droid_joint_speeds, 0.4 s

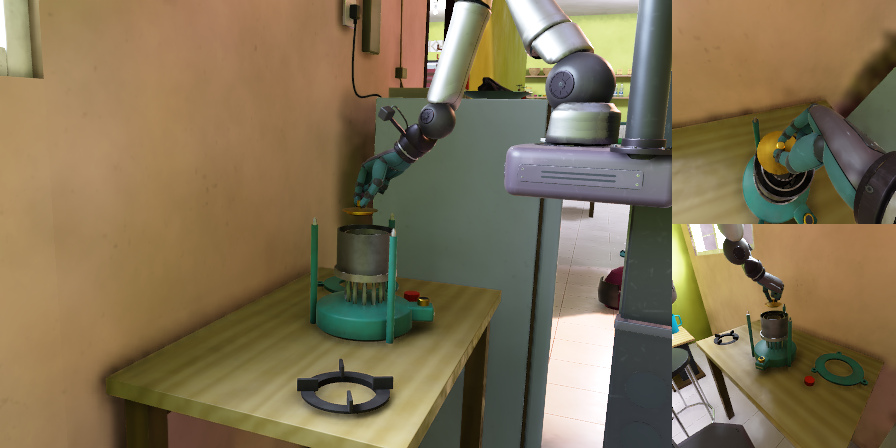R joints 25 40 21 132 5 -34 21, 491 9 288, 24 40 -89, 86 -52 0, 3, tips 15 33 124, 16 57 125, 7 45 63, -10 43 56, -22 42 51. Torso joints 890. Base. Camera -120 1161 470, 50 -85 -18, -86 -51 2

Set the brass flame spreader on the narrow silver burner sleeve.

[0.11, 0.13, -0.01, 0.01, -0.18, -0.11, 0.03, 1.00, 0.000, 0.000, 0.000, 0.000, 0.000, 0.000, 0.000, 0.000, 0.000, 0.000, 0.000, 0.000, 0.000, 0.000, 0.000, 0.000, 0.000, 0.000, 0.000]
